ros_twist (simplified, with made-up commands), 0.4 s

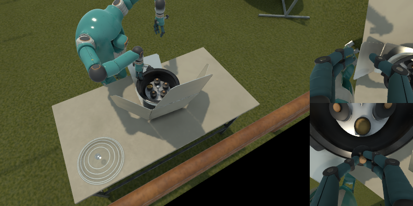R 382 -163 218, 0 1 -100, 16 -99 -1, 6, tips 0 -12 145, 12 12 147, -12 11 147. L 380 216 323, 0 1 -100, 82 -57 0, 33, tips 0 26 145, 12 -24 146, -12 -25 147. Base. Camera 793 -886 1185, -20 48 -85, 93 38 0

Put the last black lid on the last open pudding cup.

right_twist: {linear: {x: 0.097, y: 0.009, z: -0.025}, angular: {x: 0.00, y: 0.00, z: 0.00}}
right_gripper: {position: 0.000}
right_thumb: {thumb_x: 0.000, thumb_y: 0.000, thumb_z: 0.000}
right_index: {index_x: 0.000, index_y: 0.000, index_z: 0.000}
right_middle: {middle_x: 0.000, middle_y: 0.000, middle_z: 0.000}
left_twist: {linear: {x: 0.000, y: 0.000, z: 0.000}, angular: {x: 0.00, y: 0.00, z: 0.00}}
left_gripper: {position: 0.033}
left_thumb: {thumb_x: 0.000, thumb_y: 0.000, thumb_z: 0.000}
left_index: {index_x: 0.000, index_y: 0.000, index_z: 0.000}
left_middle: {middle_x: 0.000, middle_y: 0.000, middle_z: 0.000}
cmd_vel: {linear: {x: 0.000, y: 0.000}, angular: {z: 0.000}}
